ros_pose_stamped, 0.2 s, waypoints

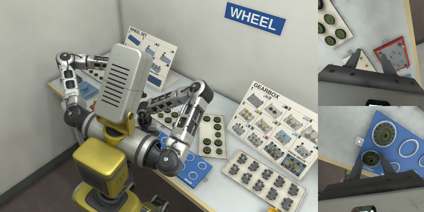R 261 26 32, 0 0 -100, 47 -88 0, 52. L 403 216 121, 0 0 -100, -61 79 0, 58. Base. Camera -424 -460 1045, 63 37 -68, 51 -86 0
right_pose: {position: {x: 0.2612, y: 0.0257, z: 0.0322}, orientation: {x: 0.971, y: 0.240, z: -0.001, w: 0.000}}
right_gripper: {position: 0.0515}
left_pose: {position: {x: 0.4033, y: 0.2162, z: 0.1212}, orientation: {x: 0.320, y: -0.947, z: 0.000, w: 0.002}}
left_gripper: {position: 0.0582}
base: {forward: 0.0000, left: 0.0000, turn_left: 0.000}

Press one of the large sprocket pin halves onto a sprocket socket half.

right_pose: {position: {x: 0.2617, y: 0.0248, z: 0.0602}, orientation: {x: 0.970, y: 0.244, z: -0.001, w: 0.000}}
left_pose: {position: {x: 0.4032, y: 0.2162, z: 0.1214}, orientation: {x: 0.320, y: -0.947, z: 0.000, w: 0.002}}
base: {forward: 0.0001, left: 0.0000, turn_left: 0.000}
